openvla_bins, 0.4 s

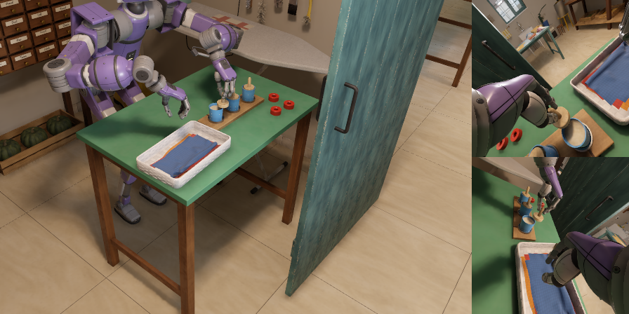R -222 -161 1661, -5 79 61, 96 -13 26, 21, tips 15 29 124, 21 64 125, 4 65 125, -13 65 122. L -48 -249 1798, -5 79 61, -69 -47 56, 6, tips 15 -34 124, 24 -55 126, 6 -54 125, -10 -41 59. Base. Camera 1853, 5 -79 -61

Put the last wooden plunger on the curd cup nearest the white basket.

128 128 128 128 128 128 55 128 128 128 128 128 128 128 128 128 128 128 128 110 125 142 129 128 128 0 128 127 128 128 128 128 128 128 128 128 127 127 128 128 128
